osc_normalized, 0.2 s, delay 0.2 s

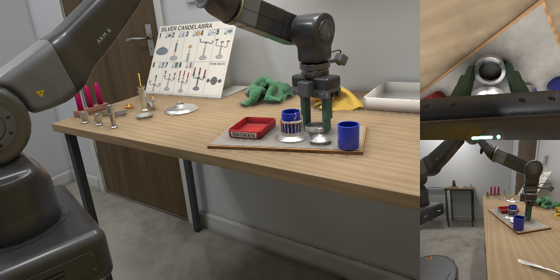R 747 -49 26, 0 0 -100, 0 -100 0, 51. Camera 43 -662 335, 50 80 -33, 81 -57 -12

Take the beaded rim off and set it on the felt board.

[0.000, 0.000, 0.000, 0.000, 0.000, 0.000, -0.16]
